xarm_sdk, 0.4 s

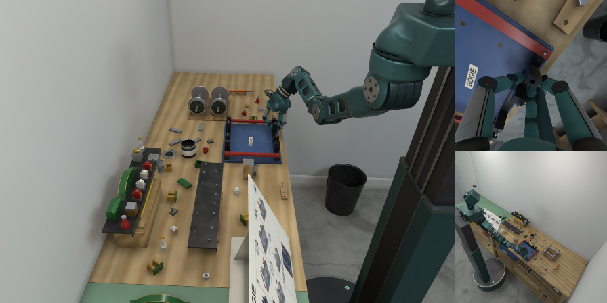R 271 -525 48, -1 -2 -100, -100 0 1, 9, tips 0 -23 152, 7 4 153, -7 4 153. Base. Camera 458 806 854, 1 -81 -58, -100 -2 1
arm.set_servo_cartesian([271.3, -524.5, 47.7, 179.7, -1.1, -89.7])
arm.set_gripper_position(54)
arm.move_thumb(0.0, -23.4, 152.2)
arm.move_index(6.7, 3.9, 152.7)
arm.move_middle(-6.8, 3.9, 152.6)
base.move(0.0, 0.0, 0.0)

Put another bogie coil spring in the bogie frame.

arm.set_servo_cartesian([272.1, -525.0, 46.3, 179.6, -1.0, -89.7])
arm.set_gripper_position(51)
arm.move_thumb(0.0, -23.5, 152.3)
arm.move_index(6.7, 4.4, 152.7)
arm.move_middle(-7.3, 4.4, 153.1)
